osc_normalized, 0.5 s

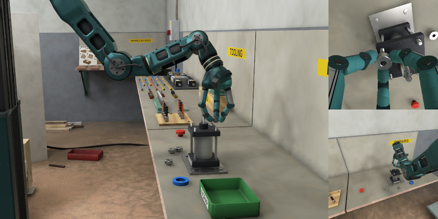R 571 -159 171, 0 0 -100, -64 77 0, 21, tips 0 -19 153, 16 9 152, -16 9 152. Base. Camera 192 -1298 433, 18 96 -20, 98 -18 -1

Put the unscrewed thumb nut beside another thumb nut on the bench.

[-0.468, -0.023, 0.066, -0.001, -0.004, -0.109, 0.93, 0.000, 0.024, -0.013, -0.022, -0.012, -0.009, 0.021, -0.014, -0.013, 0.000, 0.000, 0.000]
